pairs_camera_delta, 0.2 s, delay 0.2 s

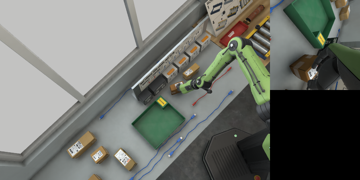R 329 -31 1555, 5 -30 95, -80 56 22, 30, tips 15 24 124, 21 69 126, 4 69 125, -12 70 122. Base. Camera 1621, -15 -33 -93

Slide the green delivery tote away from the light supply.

position x=+0 y=+0 z=+0 grip=-1 thumb thumb_x=+0 thumb_y=+0 thumb_z=+0 index index_x=+0 index_y=+0 index_z=+0 ring ring_x=+0 ring_y=+0 ring_z=+0 | base forward=-14 left=-1 turn_left=+9.3
